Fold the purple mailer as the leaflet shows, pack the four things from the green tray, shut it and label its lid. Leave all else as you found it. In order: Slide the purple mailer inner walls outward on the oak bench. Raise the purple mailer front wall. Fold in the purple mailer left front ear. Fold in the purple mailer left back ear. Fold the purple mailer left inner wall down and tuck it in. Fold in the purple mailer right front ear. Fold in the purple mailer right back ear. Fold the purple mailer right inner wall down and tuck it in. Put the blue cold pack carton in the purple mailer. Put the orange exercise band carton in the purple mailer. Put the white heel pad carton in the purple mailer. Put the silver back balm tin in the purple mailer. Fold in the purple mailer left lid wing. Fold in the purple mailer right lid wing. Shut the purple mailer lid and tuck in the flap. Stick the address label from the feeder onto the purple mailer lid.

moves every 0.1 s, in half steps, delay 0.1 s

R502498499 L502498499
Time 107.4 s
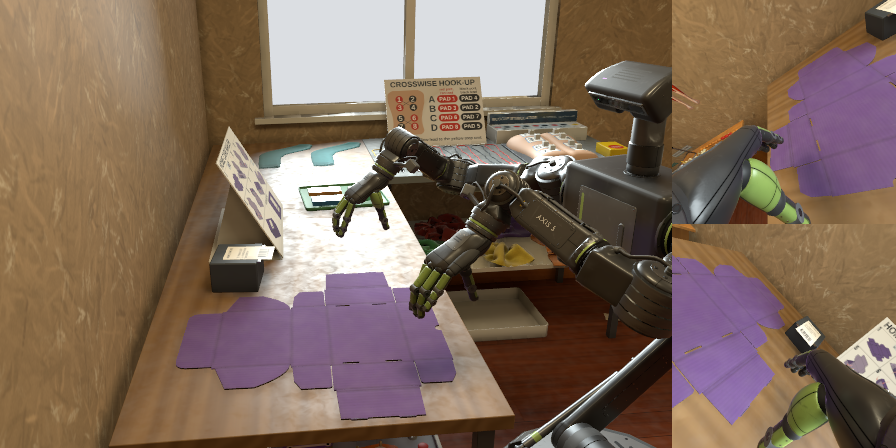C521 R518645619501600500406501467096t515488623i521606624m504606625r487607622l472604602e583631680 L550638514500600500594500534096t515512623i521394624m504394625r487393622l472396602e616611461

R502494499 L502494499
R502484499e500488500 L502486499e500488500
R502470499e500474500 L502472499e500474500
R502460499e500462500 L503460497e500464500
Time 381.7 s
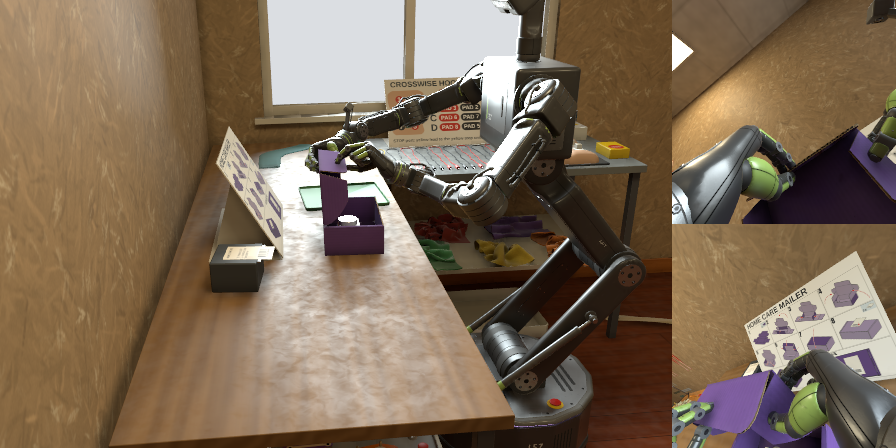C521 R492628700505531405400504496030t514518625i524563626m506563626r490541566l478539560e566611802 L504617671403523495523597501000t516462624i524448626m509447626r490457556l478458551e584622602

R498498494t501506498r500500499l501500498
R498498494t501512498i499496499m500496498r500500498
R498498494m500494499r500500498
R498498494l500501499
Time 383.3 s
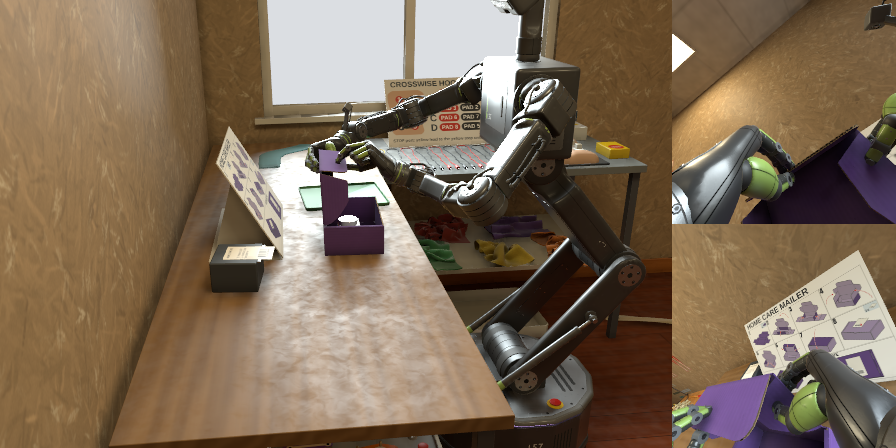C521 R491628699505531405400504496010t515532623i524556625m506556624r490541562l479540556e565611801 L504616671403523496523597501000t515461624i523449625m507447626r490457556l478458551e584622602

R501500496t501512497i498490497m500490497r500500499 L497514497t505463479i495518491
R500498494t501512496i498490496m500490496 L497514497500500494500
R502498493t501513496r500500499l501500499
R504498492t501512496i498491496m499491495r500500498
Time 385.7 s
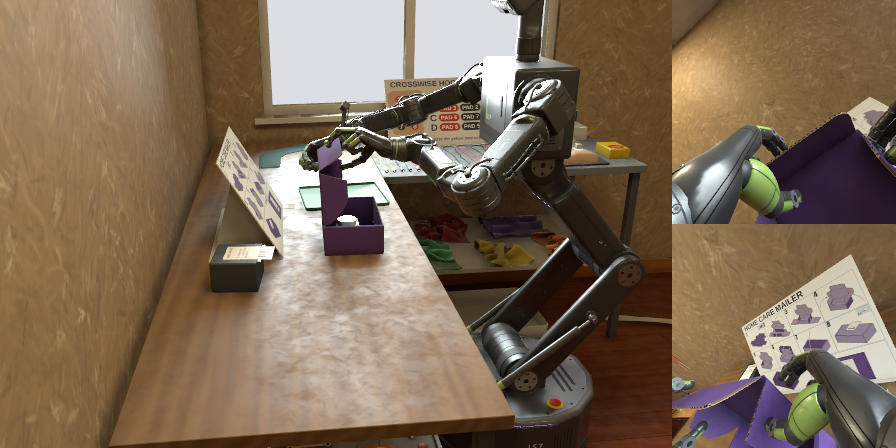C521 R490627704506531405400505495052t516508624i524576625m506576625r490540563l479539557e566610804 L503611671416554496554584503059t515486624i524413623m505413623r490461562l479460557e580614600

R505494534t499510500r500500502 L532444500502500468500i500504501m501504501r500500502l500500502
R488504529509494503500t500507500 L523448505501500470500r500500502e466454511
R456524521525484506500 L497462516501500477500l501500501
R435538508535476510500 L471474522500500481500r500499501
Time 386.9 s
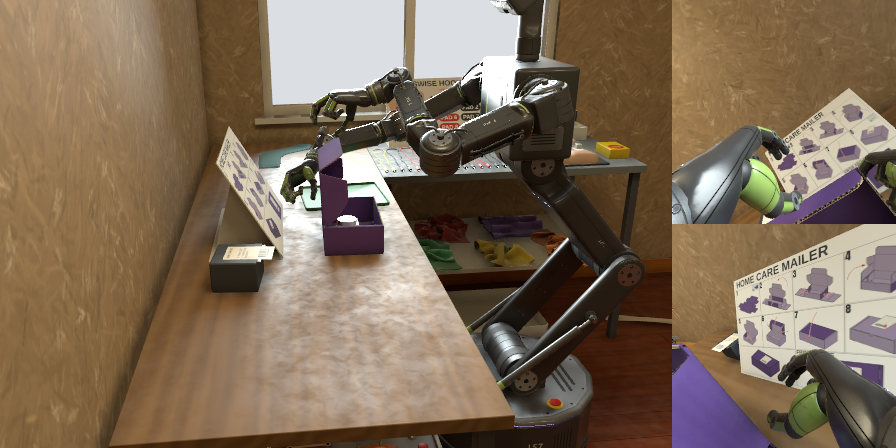C521 R478652697521557421403500474042t515519625i524576625m506575625r490540566l479539559e556617780 L494594681448585497585552504053t515487624i524419625m507420625r490460566l479461559e561597616

R508514460 L487508504
hold
R503496501
hold
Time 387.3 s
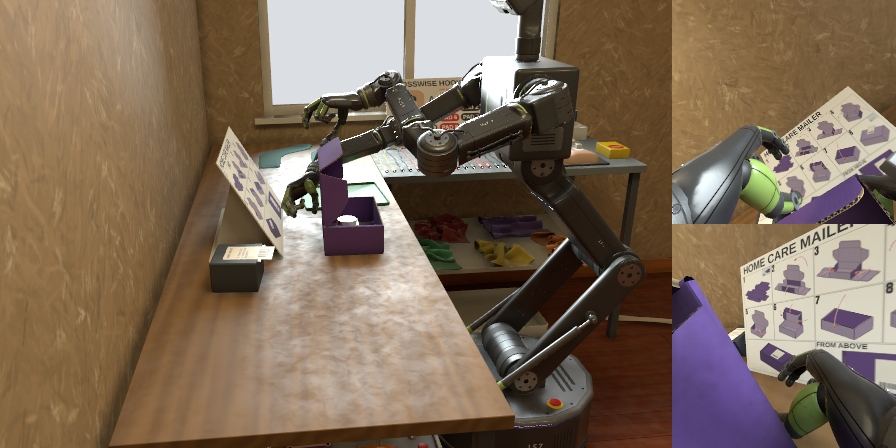C521 R479657687521557421403500474042t515519625i524576625m506575625r490540566l479539559e555619773 L490597683448585497585552504053t515487624i524419625m507420625r490460566l479461559e561597618

hold
R504498499 L510514499
R506498498 L520528498500498500500e508514491
R508498499 L529532499499498498500
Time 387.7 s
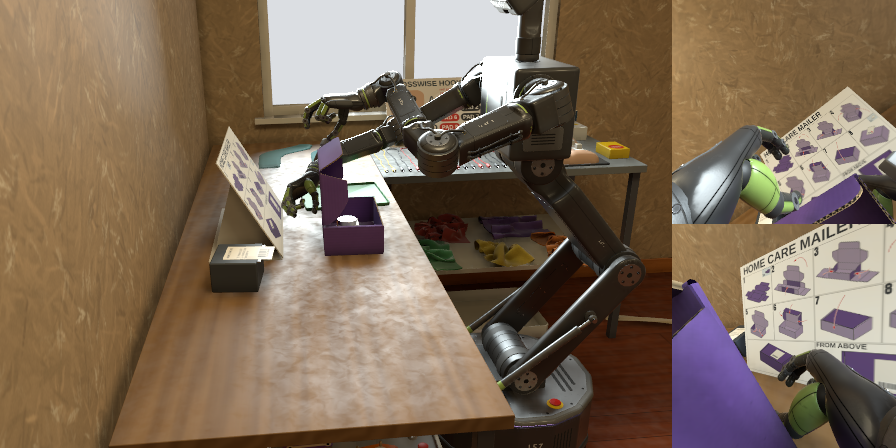C521 R479657687521557421403500475042t515519625i524576625m506575625r490540566l479539559e555618773 L491598683448585497585552504053t515487624i524419625m507420625r490460566l479461559e561598617

L532528500501498497500
R506496500500498500500 L532528500501498496500
R506498500 L530530501500500494500
R506498498 L528534501499500492500
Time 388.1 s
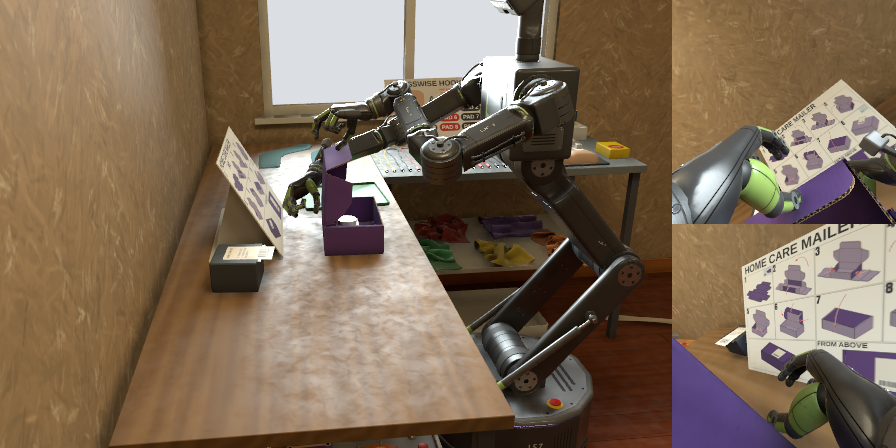C521 R480657687521558421403500474042t515519625i524576625m506575625r490540566l479539559e555619774 L497605683449586497586551506051t515486624i524419625m507420625r490460566l479461559e563602616

R506498498 L526536502499500492500
L523534501501500489500
L521534501501500489500t500503500
L520532502501500489500e505508496
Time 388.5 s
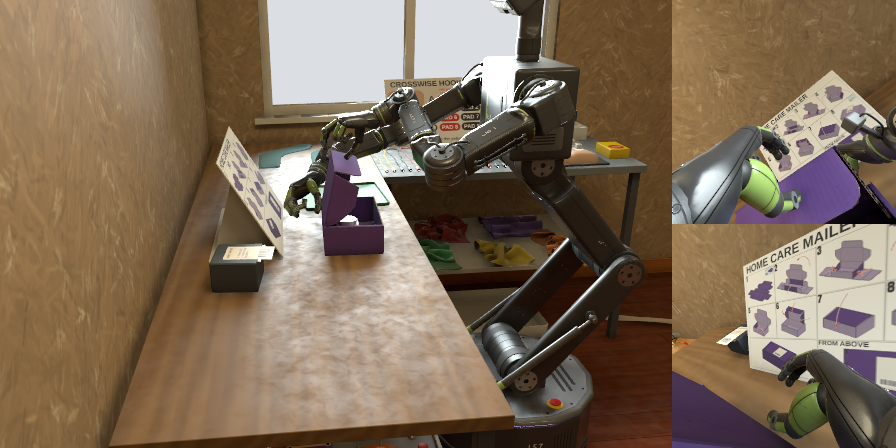C521 R481657686522558421404500474042t515519625i524576625m506575625r490540566l479539559e556619774 L502612683455589497589545505050t515485624i524419625m507420625r490460566l479461559e565606615

L521534501501500489500t500504500
L521534499501500489500
L519536500499500492500t501504501
L517534501499500496500
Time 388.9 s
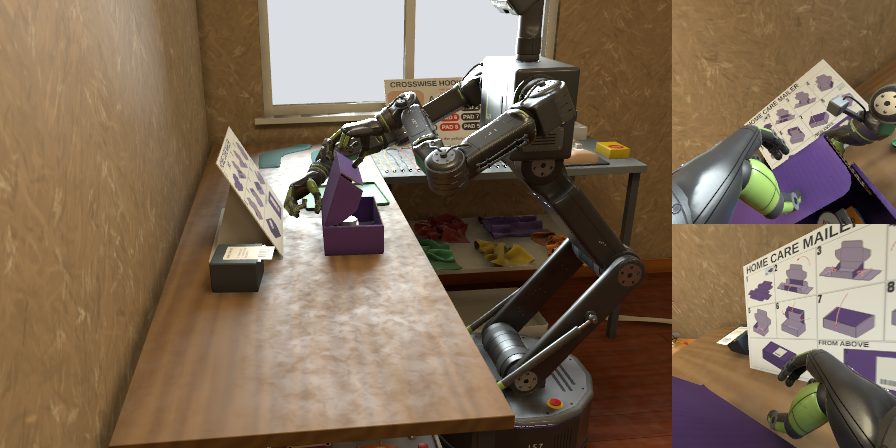C521 R481657686522557421404500474042t515519625i524576625m506575625r490540566l479539559e556619774 L507619683462593498592538506052t515487624i524419625m507420625r490460566l479461559e566608615

L519534500
L521534501t500499500i500501500
L521534501501500502500t500492499i500504500m500504499r500500499l500500499
L521534501499500504500t501485498i499507500m499507499r500500497l500500497
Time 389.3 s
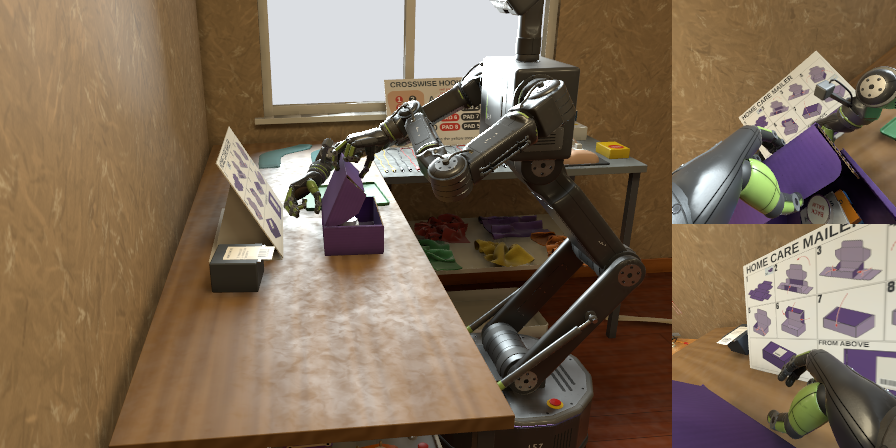C521 R481657686522557421404500474042t515519625i524576625m506575625r490540566l479539559e556619774 L511626684464593498593536506055t515489625i524419625m507419625r490460566l479461559e568612614

L521536501501500508500t501493500i500504500m500504500
L521540501500500513500m500502500r500500498l500500498
L521544499497500518500t500498500i500501500r500499498l500499498e523524488
L519546500497500524500t500494499i500504500m500504500l500499498e525526488
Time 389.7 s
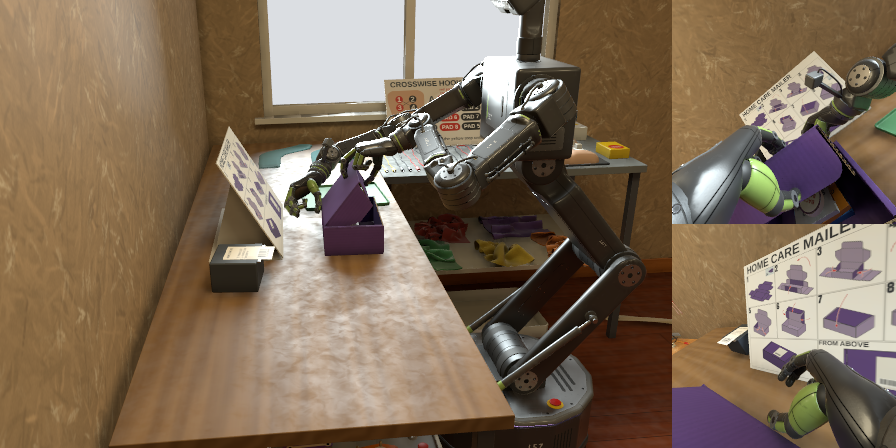C521 R481656686522558421404500474041t515519625i524576625m506575625r490540566l479539559e556619774 L515632684457590497590543506048t515484624i524422625m506422625r490460562l479461556e572617613

Rt500498500 L519544500499500528500t500494499r500499498l500499498
L520544502499502528500t501495500i500502500m500502500
L515540501500502527500t501497500
Rt500497500 L509526501499502517500r499500501l501501501
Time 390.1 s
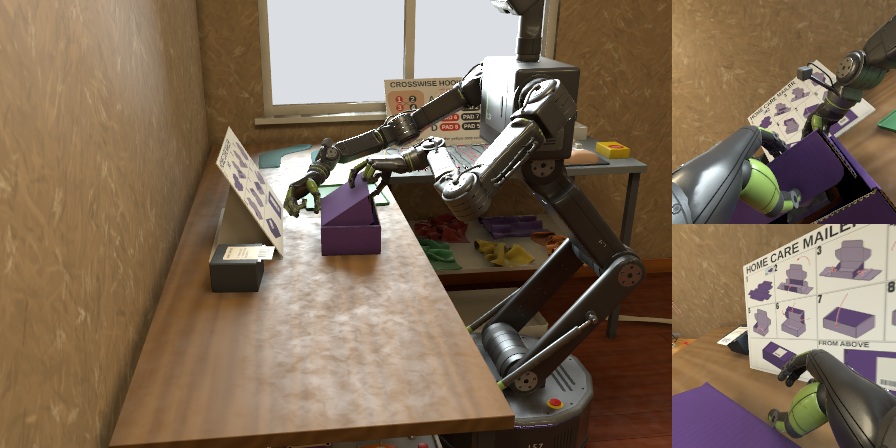C521 R481657686522557421404500474040t515520624i524576625m506575625r490540566l479539559e555619774 L519640684441581496580559505047t515485624i524423625m506423625r490459559l478459554e578623611

Rt500496500 L503510501500500506500t501498500i500501500m500500501r499500502
Li499500500r500500503l500501502
Lr500500503l500500502
Rt500496500 L499500498499500498500t501498500m500500499l500500502
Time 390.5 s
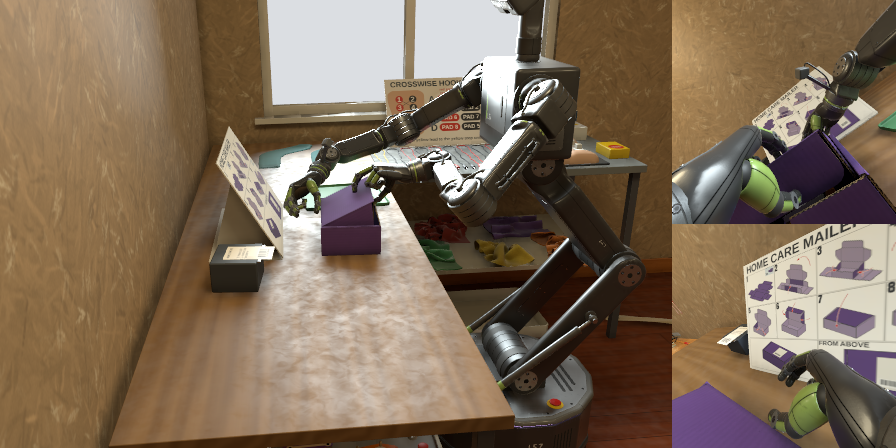C521 R481657686522557421404500474040t515520624i524576625m506575625r490540566l479539559e555619774 L520643684435576496576565505049t514486625i524423625m507423626r490459561l479460555e580626611

Rt500495500 L508500491500500487500i501500500r500500502
L516502484502500474500r500500502
L523506486501500466500l501500501e496486487
L525510494501500464500e492488496
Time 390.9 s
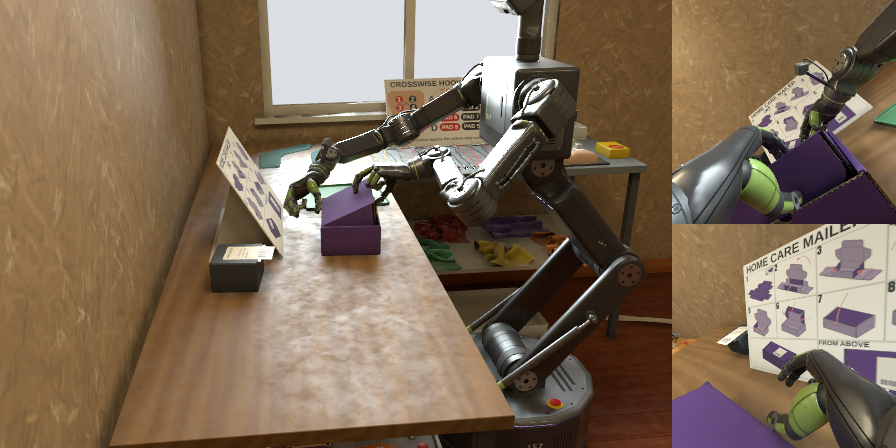C521 R481657686522557421404500474044t515517624i524576625m506575625r490540566l479539559e555619774 L522644683442582496582558505052t515487625i524421625m507420625r490459563l478460557e581625609

Rt500502500 L523518499502500468500e496496501
L517526501502500474500t500502500i499499500m500499500r500500502l500500501e501502502
L511528501501500483500i499498500e503504501
L506522500501500491500m499499500l500501501
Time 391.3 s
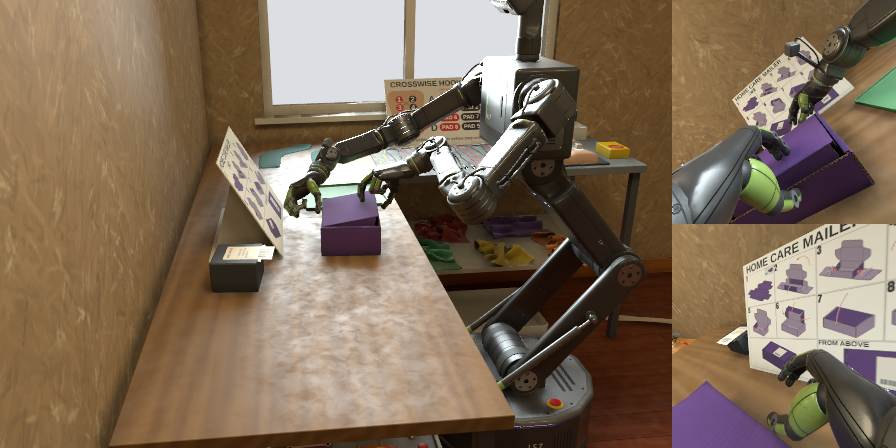C521 R481657686522557421404500474043t515517624i524576625m506575625r490540566l479539559e556619774 L527648682463593498593537506049t516485625i524421625m507420625r490459565l479460558e580624609

Rt500501500 L504516501i500499500
L502510499m499501500
L500504500m500502500
hold
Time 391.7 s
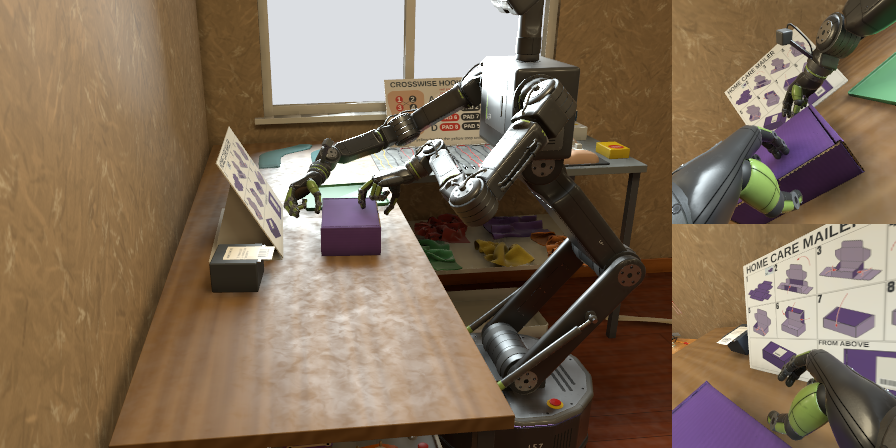C521 R481657686522557421404500474042t515518624i524576625m506575625r490540566l479539559e556619774 L528652682466594498594534506053t515487625i523420625m506418625r490459566l479461559e581625609

L502500499m500503501
hold
hold
hold
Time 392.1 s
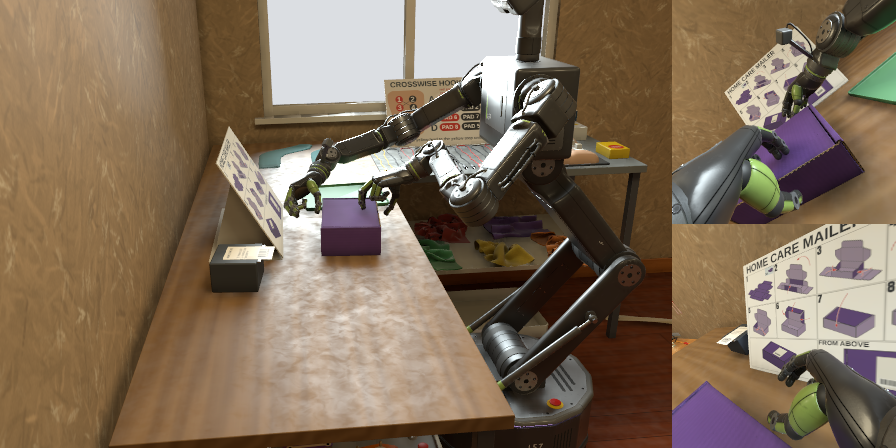C521 R481657686522557421404500474042t515518624i524576625m506575625r490540566l479539559e556619774 L527652682466594498594534506053t515487625i523420625m506419626r490459566l479461559e581625609

R492466532500504500500t500505500i500496500m500496500 L501472496t500494500i500506500m500507499
R483436564500508500500 L501448489t500490500i500511500
R488420580500508500500t500505500m501496500 L500442481500502500500t500495500i500505500m500506500
R502422577500504500500t500504500i500497501m501496501 L501452470t500496500i500505500m500505500e496470470
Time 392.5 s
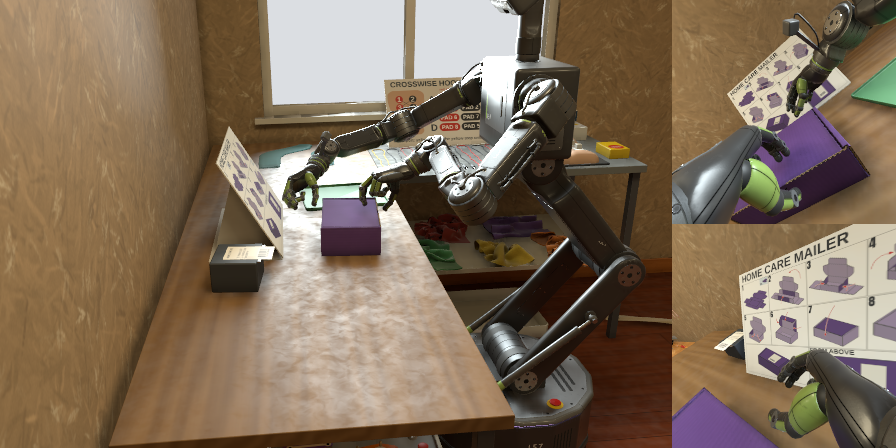C521 R478650693519558421403500477036t515522624i524573625m506572625r490540566l479539559e556616780 L527647681466594498594534506042t515482625i523425626m506425625r490459566l479461559e580623608

R511424572501500502500t500504500i500497501m500496501 L500462456500504500500t500497499m500502499
R516430562502494506500i500496500m500496500e514466556 L500472443500506500500t501484496i499509498m500507497r500500498l500499498
R522446541509484514500t500504499m500497499 L501476439500508500500t500494499i500503499m500503499r500500499l501500500
R526466521516474522500t501512497i499494498m500494497r500500498l500500498 L501476439500508500500t501486497i500507499m500508499r500500498l500500498
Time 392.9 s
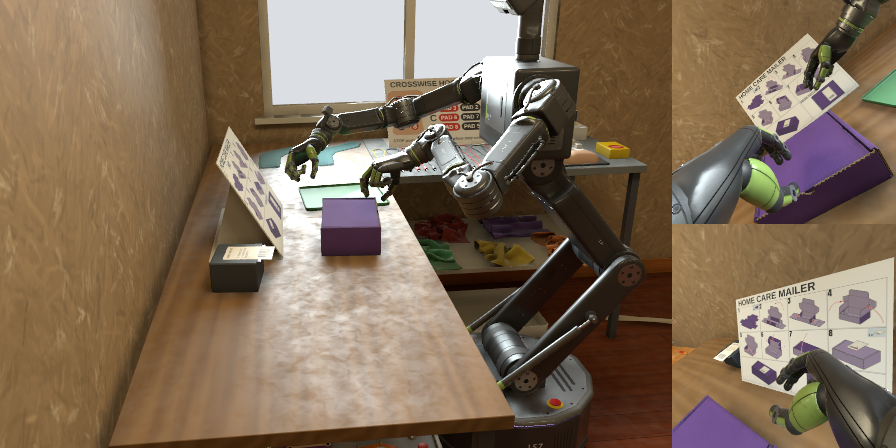C521 R479635709518559421403499477027t515526624i524569626m506568626r490540566l479539559e558608794 L527639672467594499594533503028t516474623i523432625m506430624r490459566l479461559e582617599

R529482505519466527500t500500501i500499500m499500500r500500501l500500501 L500478437500508500500t499507502i501496501m500498502r500500501l500500501
R529488499520462529500t500497501m500502501r500500501 L498478437500506500500
R532490494523460530500r500500501 L499478439500506500500
R532490494523460532500 L502476441500506500500e550450448
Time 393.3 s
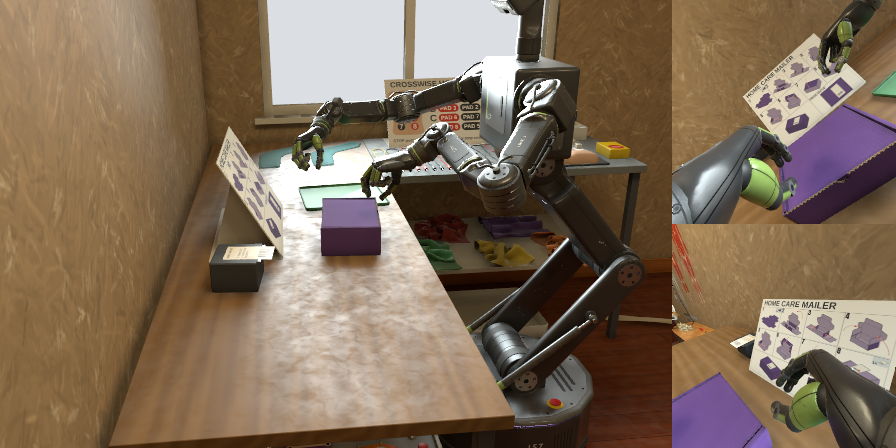C521 R485631712522572434412485455022t515529624i523566625m506566625r490540566l478539560e559606797 L527635659467594501594533498026t515472624i524432625m506432625r490460565l478461559e592609586

R532492496523460532500t500499500 L501476439500508500500
R534494495523462532500 L499476439500508500500
R534492495523462532500 L499476439500506500500
R534492495523462530500 L502476441501506502500
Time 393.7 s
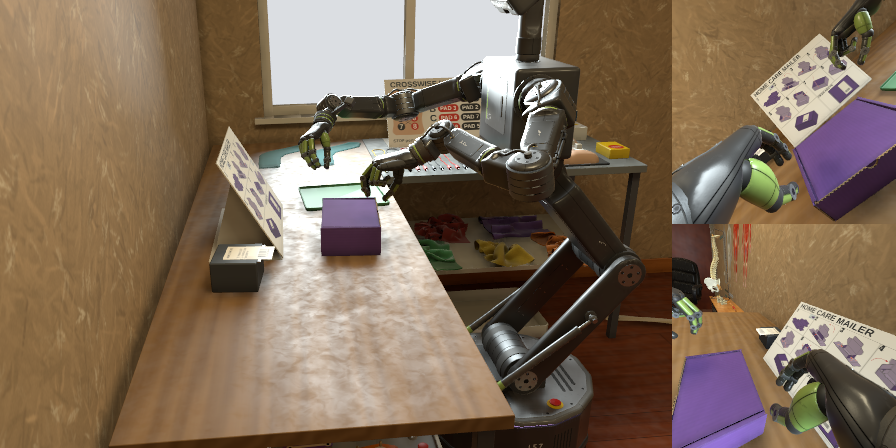C521 R492630711519587454434476428024t515527624i524567625m506567625r490540566l478539560e558604796 L527630646467594503594533492031t515476624i524430625m506430625r490460566l478461559e604598576

R532492496523460530500 L501476439501506502500
R534492495523460530500 L501478439500506500500
R537494496521462531500e495482504 L499476439500508500500
R533496498520464529500 L499478446500506500500
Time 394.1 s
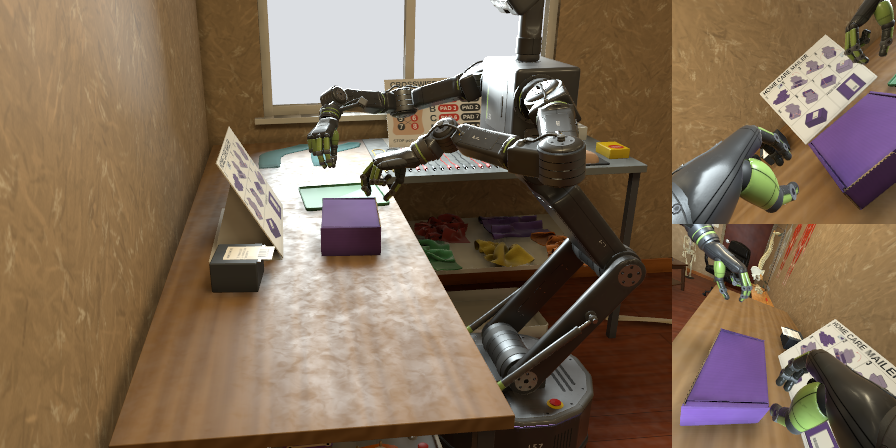C521 R498629711508596473464478409025t515527624i524567625m506567625r490540566l478539560e556601796 L527625633467594504593534488031t515476624i524430625m506430625r490460566l478461559e617589570

R521496499513478519500 L501484466500504500500
R508496499504492507500
hold
hold
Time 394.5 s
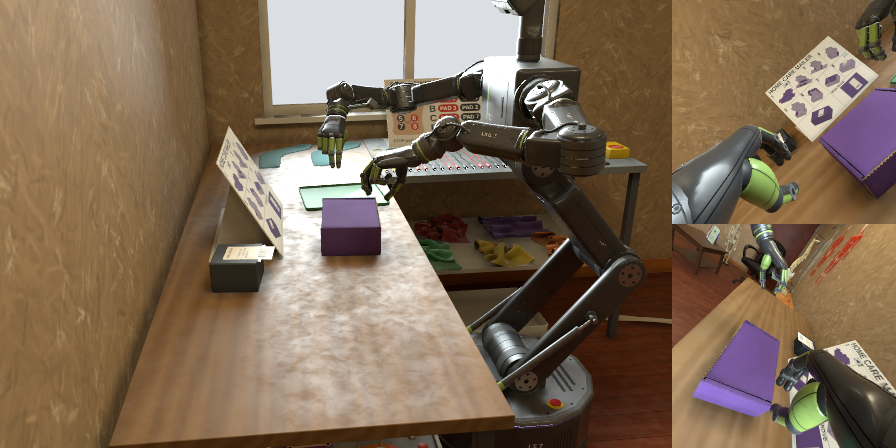C521 R502629711497599483483483403025t515527624i524567625m506567625r490540566l478539560e556598797 L527622625467594506593534485031t515476624i524430625m506430625r490460566l478461559e623584568

hold
hold
L503500503
R503498503 L502500506
hold
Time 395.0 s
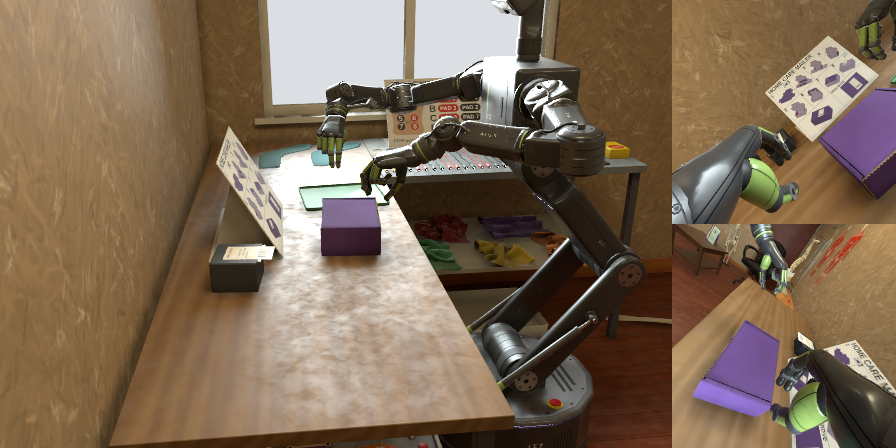C521 R502629711497599483483483403025t515527624i524567625m506567625r490540566l478539560e556598797 L527623625467594506593534485031t515476624i524430625m506430625r490460566l478461559e623584568

hold
hold
hold
L499500504500504500500
L493506511502510499500
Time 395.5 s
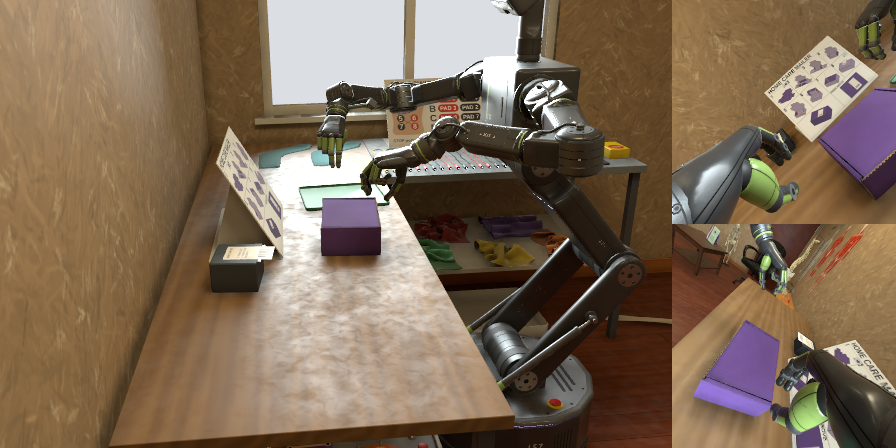C521 R502629711497598483483483403025t515527624i524567625m506567625r490540566l478539560e556598797 L527623626467594506593533485031t515476624i524430625m506430625r490460566l478461559e623585568

L487510519504514499500
L481512527506520500500
L473512532509526503500
L465510535513528506500
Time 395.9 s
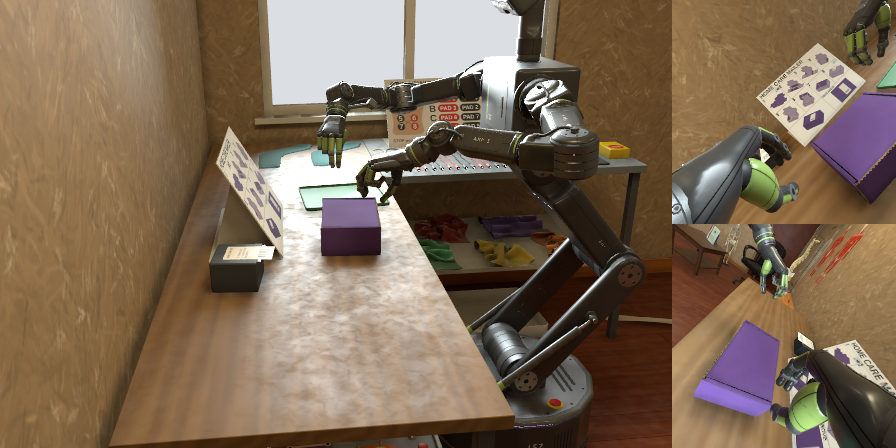C521 R502629711497599483483483403025t515527624i524567625m506567625r490540566l478539560e556598797 L524625629469594511591533476031t515476624i524430625m506430625r490460566l478461559e620587569

L459508535516526511500e468532512
L449502531519524519500e467538515
L439498524519518527500e466540518
L430494512519510532500e464540520
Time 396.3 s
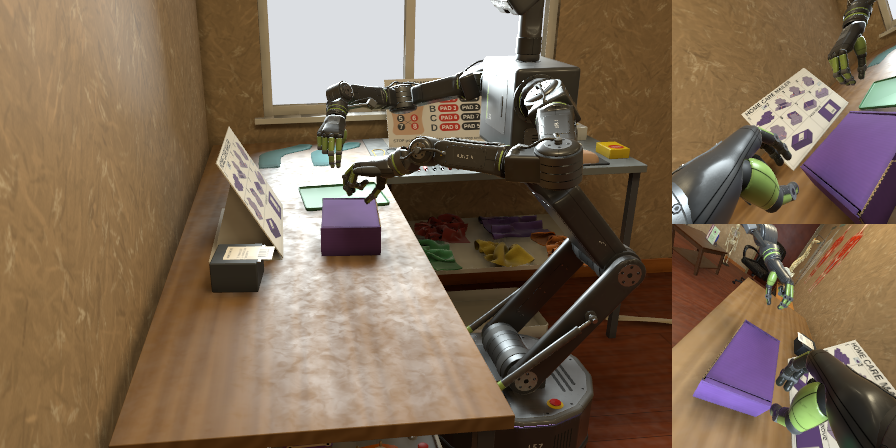C521 R502629711497598483483483403025t515527624i524567625m506567625r490540566l478539560e556598797 L514627637465589529582544463031t515476624i524430625m506430625r490460566l478461559e613593571

L423494498518500534500e465540522
L420496480516488537500e468544525
L419504463512478536500
L424512447507470534500e473544528
